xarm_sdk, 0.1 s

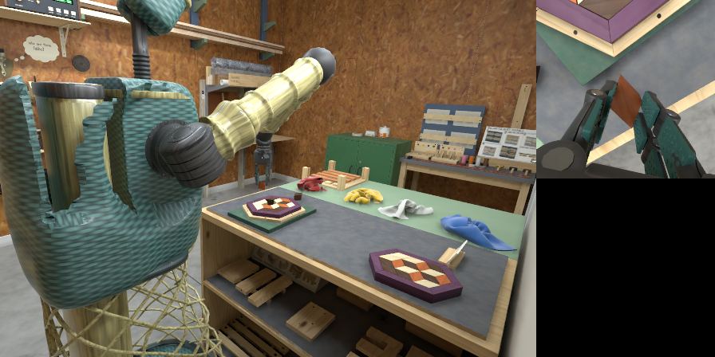R 666 154 110, 0 -1 -100, -66 75 -1, 34. Base. Camera -303 -841 508, 69 68 -27, 71 -70 4
arm.set_servo_cartesian([666.4, 153.6, 109.7, -179.4, -0.3, -138.7])
arm.set_gripper_position(255)
base.move(0.0, 0.0, 0.0)

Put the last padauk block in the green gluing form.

arm.set_servo_cartesian([641.9, 107.8, 117.4, -179.5, -0.8, -131.4])
arm.set_gripper_position(211)
